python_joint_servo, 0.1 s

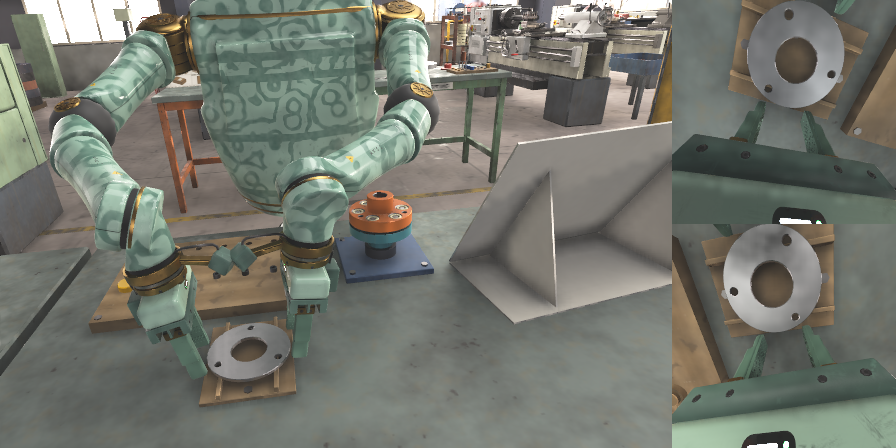R joints 75 21 -80 55 -125 91 89, 583 -155 8, -2 18 -98, 99 11 0, 50. L joints 72 -3 -74 43 96 -91 -13, 569 -22 9, 2 -18 -98, -99 -11 0, 50. Torso joints 371. Base. Camera 1065 1 408, -90 8 -43, 11 99 -5
right.servo_j([1.302, 0.368, -1.401, 0.967, -2.177, 1.586, 1.556])
right.gripper.move(0.050)
left.servo_j([1.264, -0.056, -1.299, 0.752, 1.672, -1.588, -0.227])
left.gripper.move(0.050)
torso.move(0.371)
base.move(0.000, 0.000, 0.000)

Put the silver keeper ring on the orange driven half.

right.servo_j([1.291, 0.354, -1.401, 0.950, -2.179, 1.571, 1.559])
left.servo_j([1.257, -0.081, -1.298, 0.706, 1.657, -1.564, -0.256])
